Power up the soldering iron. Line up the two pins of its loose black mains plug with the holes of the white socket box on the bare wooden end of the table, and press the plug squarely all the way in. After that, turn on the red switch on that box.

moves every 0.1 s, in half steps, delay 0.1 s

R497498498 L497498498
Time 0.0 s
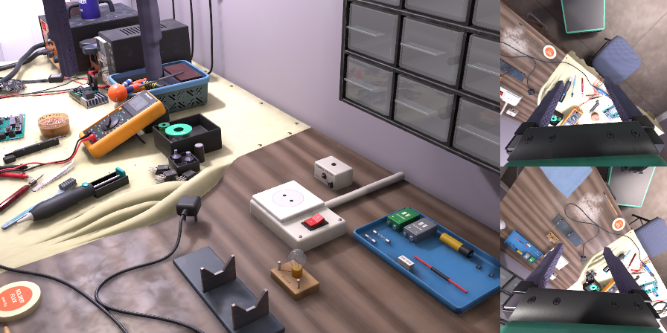C529 R462549381500600500403500523080e447503309 L374547409500600500403500523080e302504397

R497502498 L497504498
R498514499e501516503 L498516499e502518501
R498530499e501534503 L498530499e503534499
R498544499e502544501 L498544499e500544500
R498550499e503544499 L498550499e499546502
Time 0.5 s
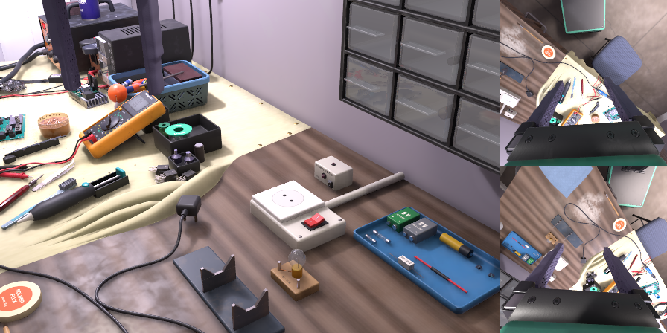C529 R462554381500600500403500523080e447506309 L374552409500600500403500523080e302508397

R497546498e500542500 L497546498e499544502
R497540498e500542500 L497542498e500544500
R497538498e502542501 L497540498e502544501
R497540498e502542501 L497540498e502542501
R497540498e500540500 L498538499e500540500
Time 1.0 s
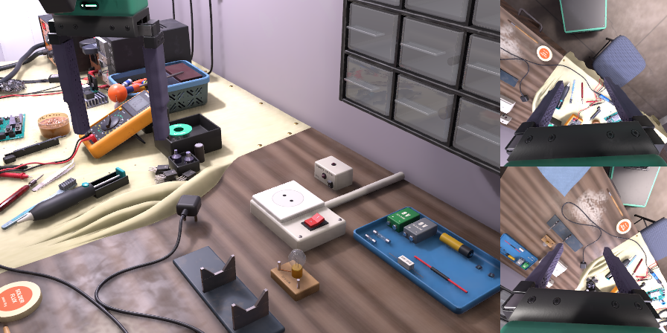C529 R462567381500600500403500523080e447518309 L374565409500600500403500523080e302520398

R499536497e499538502 L498536499e501540498
R499528497e498536503 L497528498e504538498
R497514498e498526503 L497516498e504526498
hold
hold
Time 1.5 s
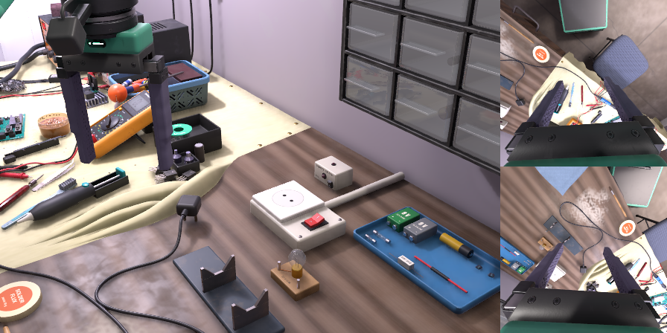C529 R462574381500600500403500523080e447527309 L374572409500600500403500523080e302529397

hold
R498500499
hold
R500508514503500499500
R505522541506500499500
R510534566509498497500
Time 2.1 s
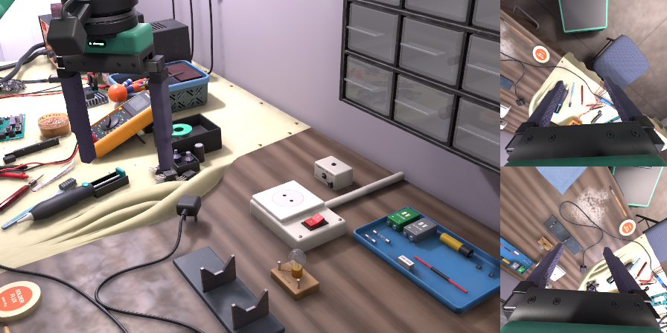C529 R463575382500600500403500523080e447527310 L374572409500600500403500523080e302529397

R514544582514498497500
R514550590517498496500
R512552589519498496500
R511552586522498495500
R512552584523498494500
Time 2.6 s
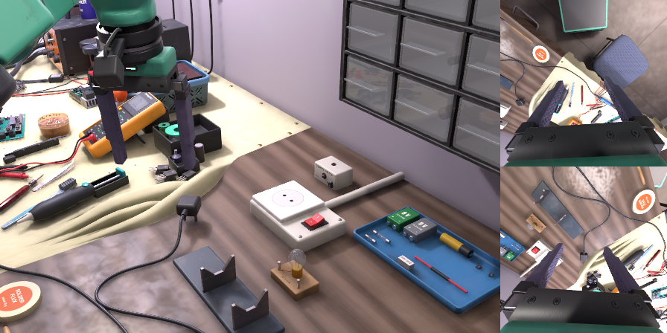C529 R466587403502599511402500521080e449528324 L374572409500600500403500523080e302529397

R511556583526498493500
R509558582529498495500e503516533
R508558579532498494500
R507558574536498492500
R505546555530498493500
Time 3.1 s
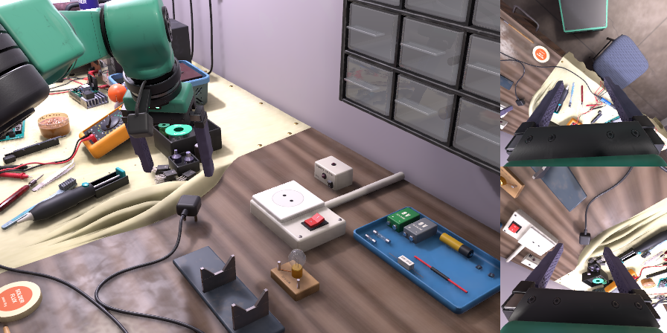C529 R469603425506594532402500519080e450532334 L374572409500600500403500523080e302530397

R501528532521500497500
R499512513511500498500
R498502503
R498498499503500499500
hold
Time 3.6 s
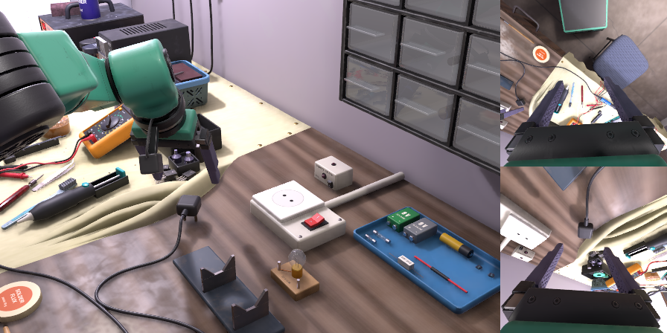C529 R470610434509588546402500518080e451535336 L374572409500600500403500523080e302530397

R498498499500500500478
R498512499504500498500
R500534500511498498500
R498548499514498497500
R498550499514500497500
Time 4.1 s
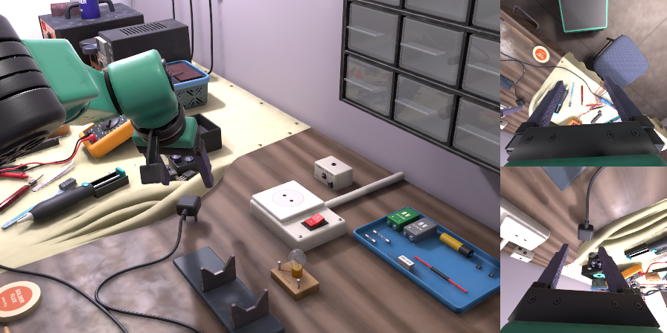C529 R470614434510586550402501518058e452536335 L374572409500600500403500523080e302530397

R496538500513500499500
R496524500
R497510498
R497502498503500499500
hold
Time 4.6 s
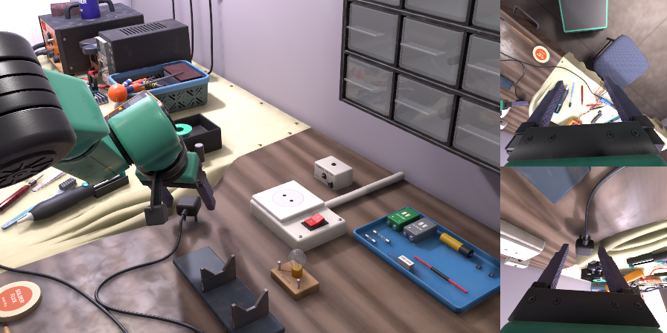C529 R470623434510582557402500518058e453539335 L374572409500600500403500523080e302530397

R499498497500500500460
R499496497500500500460
R498496499500500500460
R498498499500500500467
hold
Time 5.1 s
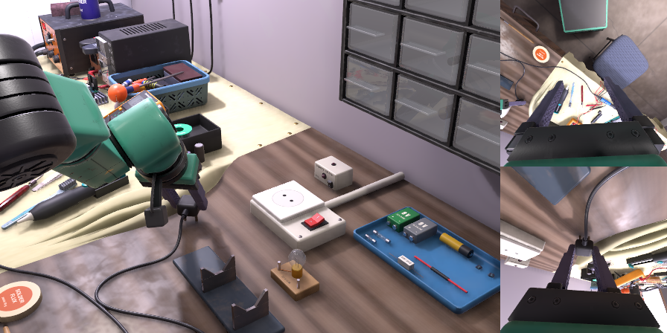C529 R470623434510581557402500518033e453539334 L374572409500600500403500523080e302530397

hold
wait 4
R495496497
hold
hold
R499494497
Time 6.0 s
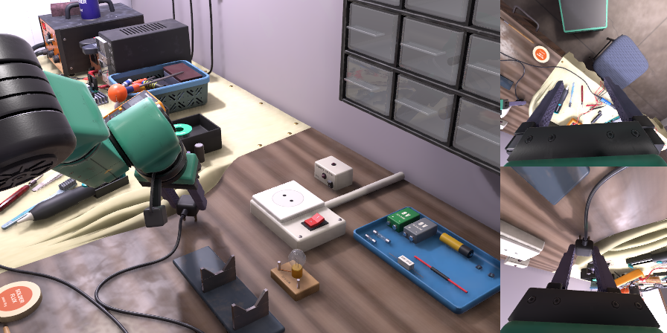C529 R470623434510581557402500517033e453539334 L374572409500600500403500523080e302530397

R504480498
R508460498
R520436499500508500500e493480493
R531420501500516500500
R538424500498524499500
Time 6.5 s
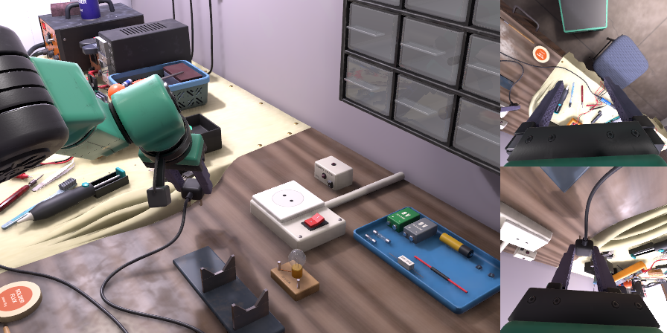C529 R474613434512581557402499521033e452537332 L374572409500600500403500523080e302530397

R542438498498532499500
R539458499499538497500
R534474498501538498500
R532484499501538498500
R531492496500538500500
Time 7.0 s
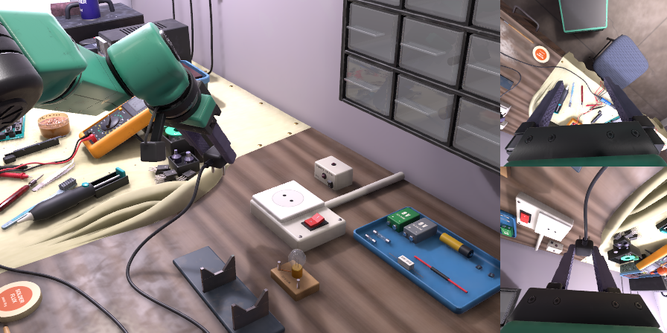C529 R484601434529581550413500550033e448531334 L374572409500600500403500523080e302530397

R531496496500538500500e493504529
R531498496500536500500e496510528
R538500496499536497500e497514534
R545500496499536497500e498518537
R563504498500530500500
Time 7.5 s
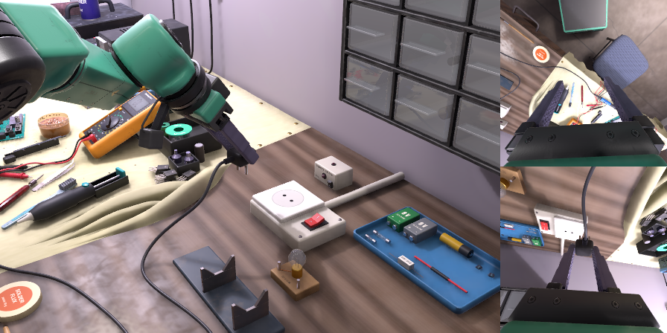C529 R494601434545582537436501576033e446531342 L374572409500600500403500523080e302530397

R577510499500520500500
R565520499501510498500
R543524499
R520520499
R506514499
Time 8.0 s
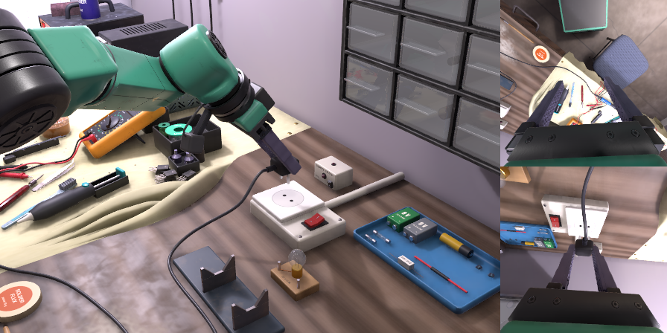C529 R510607434549582531446500584033e447539350 L374572409500600500403500523080e302529397

R498506499
R498502499500500500500
R497500498
R497498498
hold
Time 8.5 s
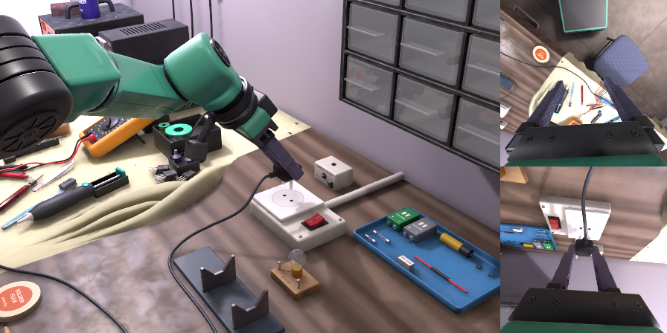C529 R510609434549582531446501584033e447540351 L374572409500600500403500523080e302529397

hold
hold
R498510499
R500520500499502502500
R500520500
R498514499
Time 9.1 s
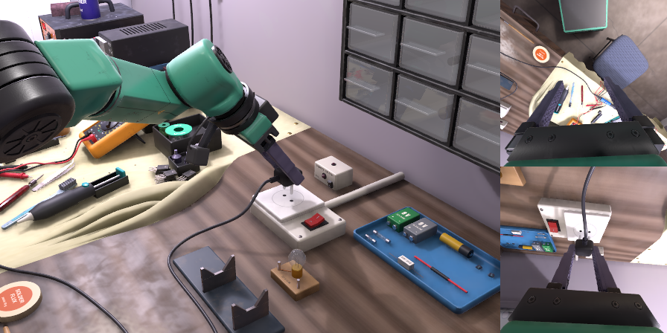C529 R510611434549582530447501585033e447542352 L374572409500600500403500523080e302529397

R497510498
R497508498
R497510498
R497510498
R497508498
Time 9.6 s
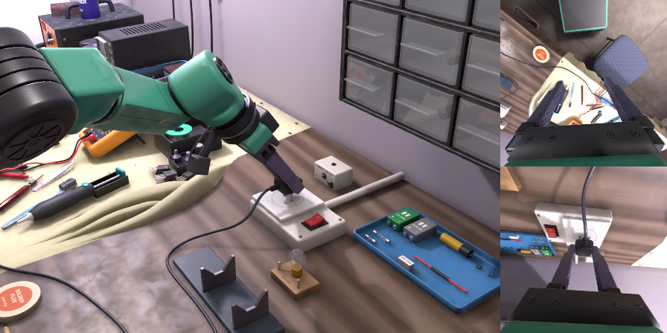C529 R510615434549582530447500585033e447543353 L374572409500600500403500523080e302529397

hold
hold
R498516499
R498528499499500502500
R498534499498500503500
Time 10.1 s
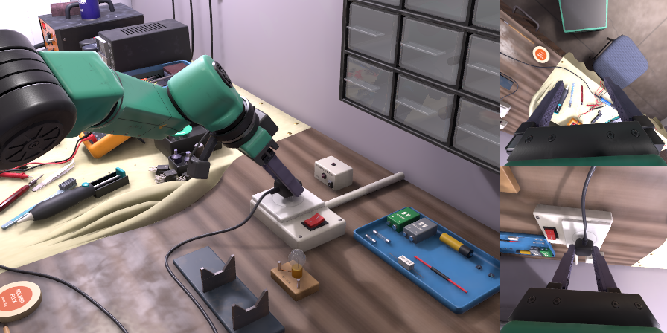C529 R510617434549582530447501585033e447544354 L374572408500600500403500523080e302529397

R498534499
R498540499
hold
R499518497
R499504497498500503500
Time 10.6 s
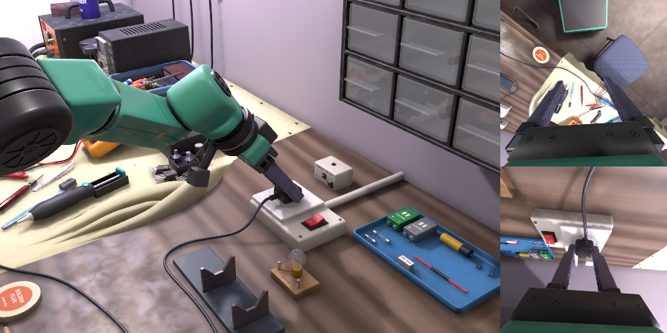C529 R510619434550581530447501585033e446546355 L373572408500600500403500523080e303530397

R499498497499500502500
R498494499
R498492499
hold
hold
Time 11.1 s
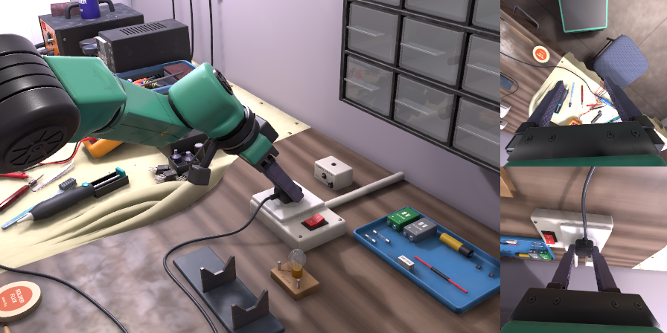C529 R510619434549582530447501585033e447545354 L374572409500600500403500523080e302530397

R498492499501500498517
hold
hold
hold
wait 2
R497472498
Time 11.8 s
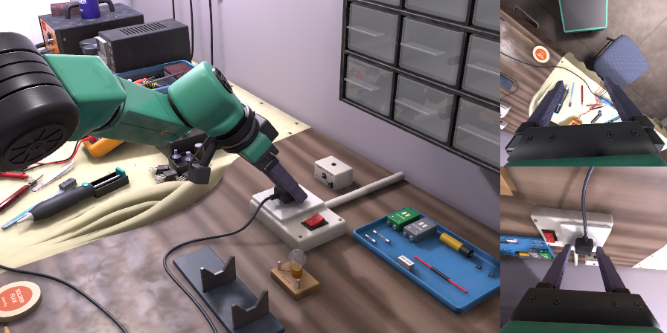C529 R511618435549582530447500585050e447545354 L374572409500600500403500523080e302529397

R499448494500500500460
R507450481500498500460 L497498498
R523468465500500500460
R536486452500500500487
R542502446
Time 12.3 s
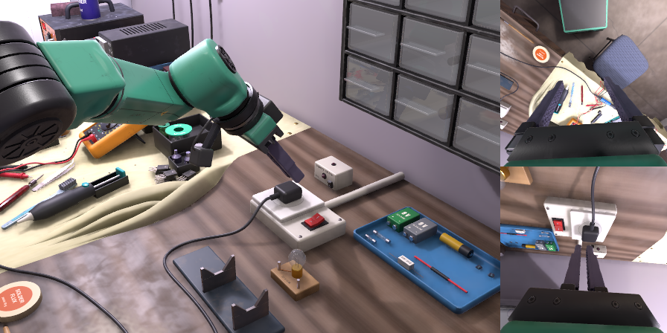C529 R512610432549582531447500585010e448541349 L374572409500600500403500523080e302529397

R535524453
R524542466
R512540481
R504526491
R499512494
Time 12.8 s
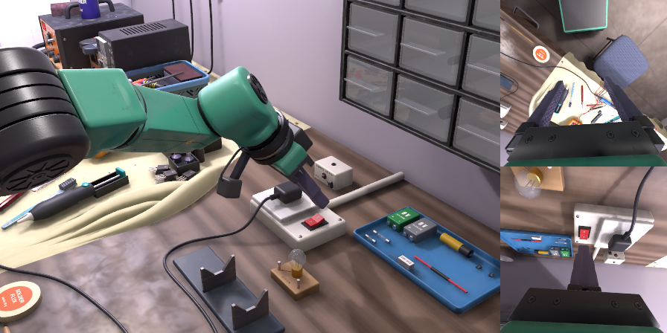C529 R521617421549582530447500585000e452545343 L374572409500600500403500523080e302530397

hold
hold
hold
R497500501
R496506502
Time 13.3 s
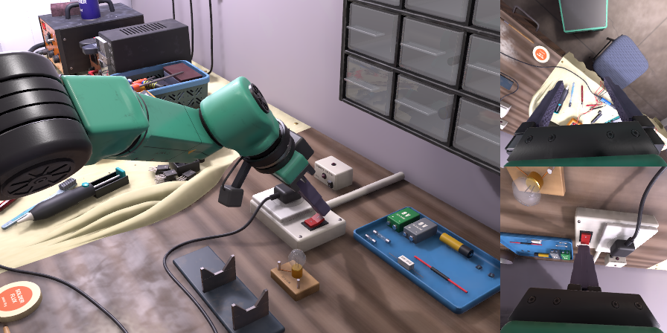C529 R522619421549582530447500585000e452545343 L374572409500600500403500523080e302529397

R496508500
R497506498
hold
hold
hold
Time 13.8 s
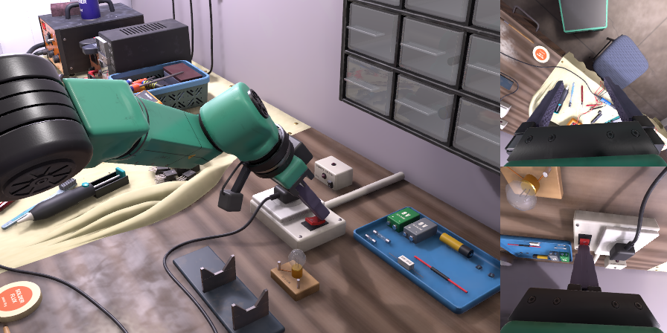C529 R521620421549582530447501585000e452546344 L374572409500600500403500523080e302529397

R492464495e497482493
R483428489500500500540
R465410480500500500540
R453416470500500500540
R458440473500500500540
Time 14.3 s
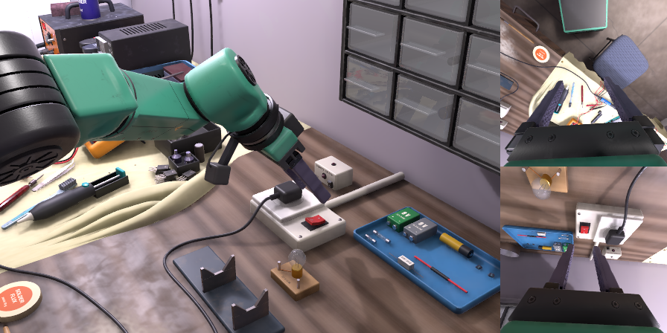C529 R517607418549582531446500584047e452540338 L374572409500600500403500523080e302530397

R472466480500502500533
R486486489499502502500
hold
hold
hold
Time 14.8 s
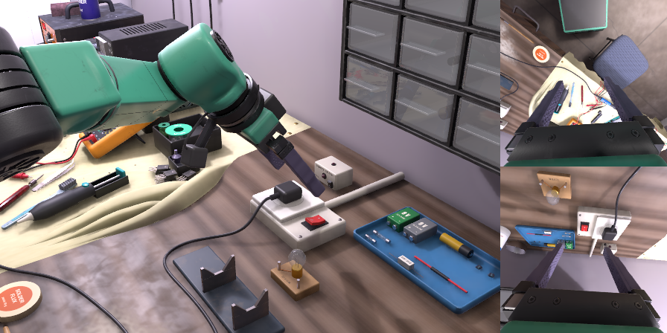C529 R512601415549582531447500585080e452536330 L374572409500600500403500523080e302530397

hold
hold
hold
hold
hold
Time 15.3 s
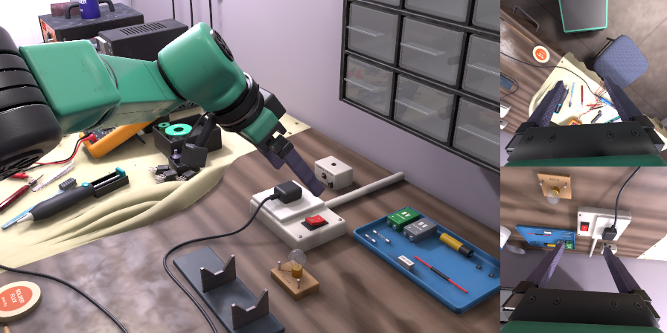C529 R512601415549582530447500585080e452536330 L374572409500600500403500523080e302530397

hold
hold
hold
hold
hold
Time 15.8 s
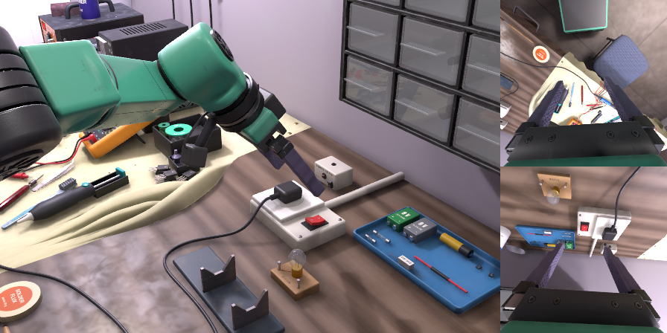C529 R512601415549582530447500585080e452536330 L374572409500600500403500523080e302530397

done
